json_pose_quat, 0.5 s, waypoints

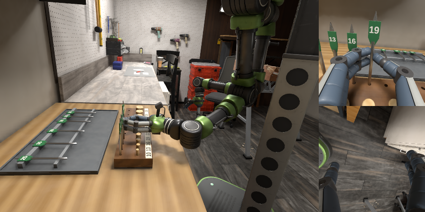R 416 -230 691, 37 -5 -93, 84 -41 36, 126, tips 0 -75 146, 12 74 147, -12 74 147. L 340 510 900, 74 67 7, 67 -74 -1, 2, tips 0 10 145, 12 -10 147, -12 -9 147. Base. Camera -89 927 1177, 53 -78 -34, -81 -58 6
{"right": {"position": [0.416, -0.230, 0.691], "rotation": [0.123, 0.826, 0.530, 0.147], "gripper": 0.126, "thumb": [0.000, -0.075, 0.146], "index": [0.012, 0.074, 0.147], "middle": [-0.012, 0.074, 0.147]}, "left": {"position": [0.340, 0.510, 0.900], "rotation": [0.266, -0.638, -0.241, -0.681], "gripper": 0.002, "thumb": [0.000, 0.010, 0.145], "index": [0.012, -0.010, 0.147], "middle": [-0.012, -0.009, 0.147]}, "base": [0.000, 0.000, 0.000]}

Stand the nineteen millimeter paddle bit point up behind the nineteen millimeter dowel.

{"left": {"position": [0.340, 0.510, 0.893], "rotation": [0.268, -0.635, -0.240, -0.683], "gripper": 0.000, "thumb": [0.000, 0.003, 0.143], "index": [0.012, -0.002, 0.144], "middle": [-0.012, -0.002, 0.144]}}
